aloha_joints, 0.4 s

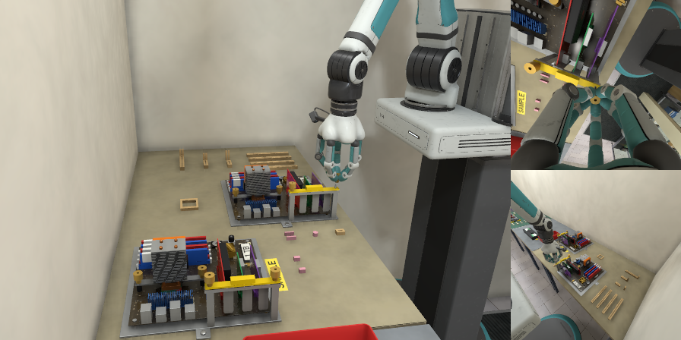R joints -30 10 134 0 36 -119, 383 187 923, 0 0 -100, -86 52 0, 11, tips 0 -13 146, 12 -4 147, 8 10 146, -9 12 146, -14 -4 147. Torso joints 673. Base. Camera 760 1122 1332, -17 -91 -38, -98 18 1
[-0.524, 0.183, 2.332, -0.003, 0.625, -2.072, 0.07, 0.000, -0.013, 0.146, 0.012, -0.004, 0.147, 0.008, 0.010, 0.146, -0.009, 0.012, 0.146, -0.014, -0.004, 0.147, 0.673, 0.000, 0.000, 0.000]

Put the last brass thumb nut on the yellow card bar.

[-0.514, 0.186, 2.334, -0.004, 0.620, -2.081, 0.00, 0.000, -0.004, 0.141, -0.002, 0.001, 0.138, 0.001, 0.000, 0.139, 0.000, 0.001, 0.138, 0.001, 0.000, 0.138, 0.673, 0.000, 0.000, 0.000]
